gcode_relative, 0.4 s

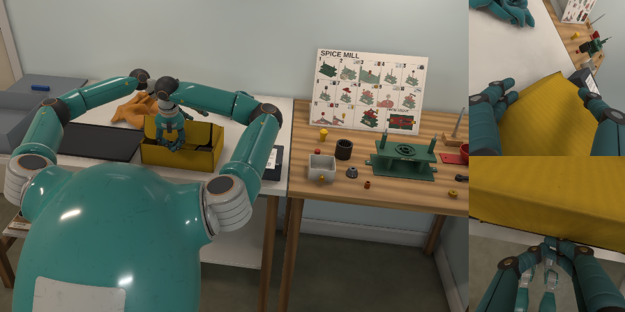R 505 9 902, 20 5 -98, 24 -97 0, 0, tips 0 -4 144, 12 4 146, -12 4 146. L 678 -33 919, 18 -76 -62, -52 -61 60, 98, tips 0 59 145, 12 -58 147, -12 -54 147. Base. Camera -647 -346 1702, 81 11 -57, 15 -99 3

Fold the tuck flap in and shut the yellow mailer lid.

T2 G91 G1 X-10.5 Y1.5 Z-4.7 A2.2 B-7.5 C-6.5 S97.6
T2 M100 (middle) 0.0 -2.7 -1.7
